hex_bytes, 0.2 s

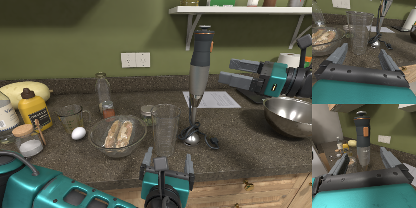R 202 122 436, -82 -4 57, 57 -14 81, 94. L 34 331 324, 15 13 98, 98 9 -16, 94. Camera 408, 0 46 89, 100 0 0

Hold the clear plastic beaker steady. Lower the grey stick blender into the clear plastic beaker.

75979784F7027E68F10007E980285F9777DE723000
